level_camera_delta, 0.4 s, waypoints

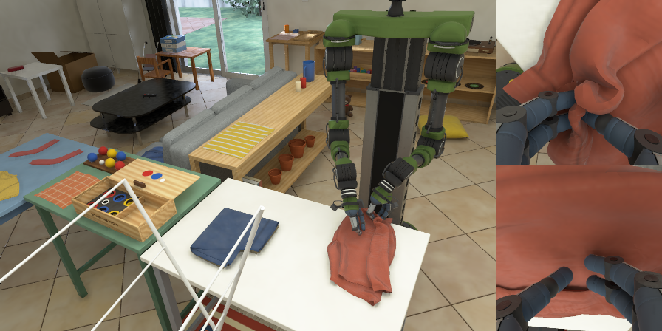R 351 1037 1144, 29 94 -19, 36 7 93, 12, tips 0 -15 145, 12 14 146, -12 14 146. L 440 1050 1217, -10 99 -4, -93 -11 -34, 0, tips 0 8 142, 12 -9 144, -12 -8 144. Base. Camera 1852, -5 52 85, 100 9 0

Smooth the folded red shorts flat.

R504510493500501500501t500500500i500500500m500500500 L500504500500500500500t500480488i500516493m500514493 B500500500
